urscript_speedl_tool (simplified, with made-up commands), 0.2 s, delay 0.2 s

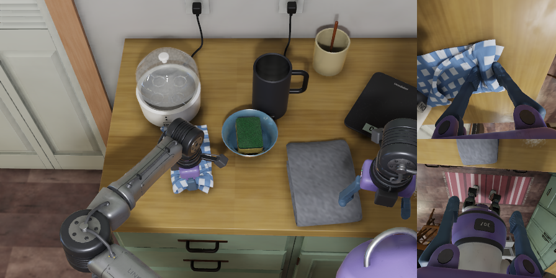R 268 926 424, 0 100 0, 97 0 -25, 100. L -105 1209 635, 0 100 1, 12 1 -99, 22. Camera 1228, -4 85 53, 100 5 0

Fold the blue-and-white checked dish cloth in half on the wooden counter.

right: speedl(in_tool([0.000, 0.000, 0.000, 0.00, 0.00, 0.00]), a=5)
right: rq_move(0)
left: speedl(in_tool([0.004, -0.025, 0.005, -0.02, -0.01, 0.00]), a=5)
left: rq_move(239)
